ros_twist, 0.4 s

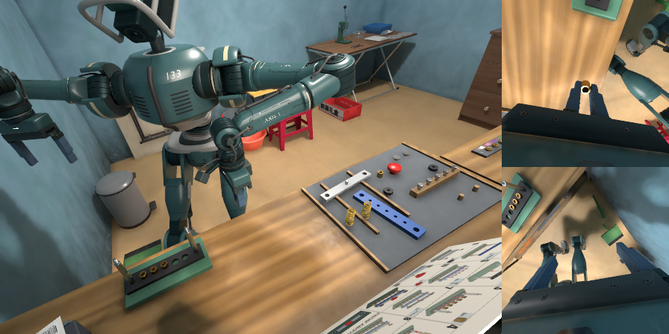R 329 -255 310, 0 0 -100, 0 -100 0, 110. L 343 232 145, 0 0 -100, -87 -50 0, 16. Base. Camera 826 359 623, -79 -13 -60, -7 99 -13

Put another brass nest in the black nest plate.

right_twist: {linear: {x: 0.000, y: 0.000, z: 0.000}, angular: {x: 0.00, y: 0.00, z: 0.00}}
right_gripper: {position: 0.110}
left_twist: {linear: {x: 0.119, y: -0.195, z: 0.071}, angular: {x: 0.01, y: 0.01, z: 0.00}}
left_gripper: {position: 0.009}
cmd_vel: {linear: {x: 0.000, y: 0.000}, angular: {z: 0.000}}
